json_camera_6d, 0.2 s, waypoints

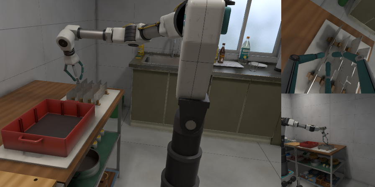R -388 -84 1346, 1 68 73, 99 11 -11, 24, tips 0 -18 200, 16 9 199, -16 9 199. Base. Camera 551, 6 -93 -36
{"arm": {"position": [-0.388, -0.084, 1.346], "rotation": [0.155, -0.722, 0.675, 0.988, 0.107, -0.113], "gripper": 0.024, "thumb": [0.000, -0.018, 0.200], "index": [0.016, 0.009, 0.199], "middle": [-0.016, 0.009, 0.199]}, "base": [0.000, 0.000, 0.000]}

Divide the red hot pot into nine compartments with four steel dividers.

{"arm": {"position": [-0.390, -0.066, 1.353], "rotation": [0.158, -0.722, 0.673, 0.987, 0.108, -0.116], "gripper": 0.016, "thumb": [0.000, -0.012, 0.200], "index": [0.012, 0.007, 0.199], "middle": [-0.012, 0.007, 0.199]}, "base": [0.000, 0.000, 0.000]}
